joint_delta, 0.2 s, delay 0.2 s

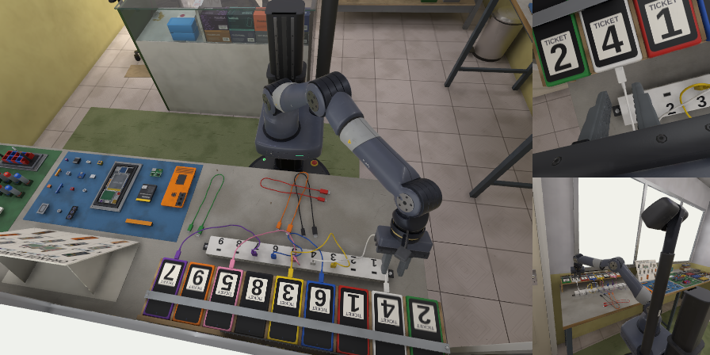R joints -35 56 32 -15 71 38, 668 356 162, 42 0 -91, -2 -100 0, 28. Torso joints 463. Base. Camera 892 130 908, -52 -14 -84, -14 99 -8

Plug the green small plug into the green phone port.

R499503495500503500500 B500518500
